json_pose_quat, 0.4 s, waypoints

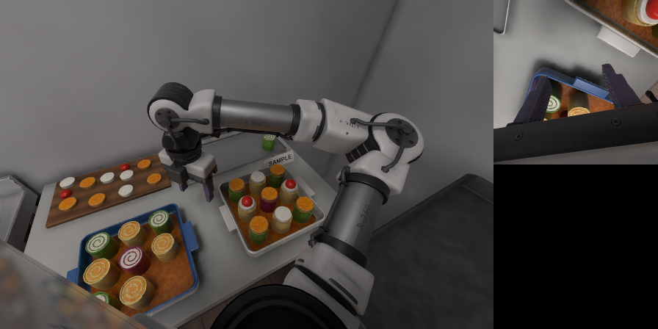R 470 256 125, -1 1 -100, -4 -100 -1, 66. Base. Head 22 45. Camera 245 31 510, 66 26 -71, 37 -93 0
{"arm": {"position": [0.470, 0.256, 0.125], "rotation": [0.003, -1.000, 0.018, 0.007], "gripper": 0.066}, "base": [0.000, 0.000, 0.000], "head": [0.384, 0.786]}

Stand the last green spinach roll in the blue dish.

{"arm": {"position": [0.616, 0.224, 0.123], "rotation": [0.003, -1.000, 0.019, 0.004]}}
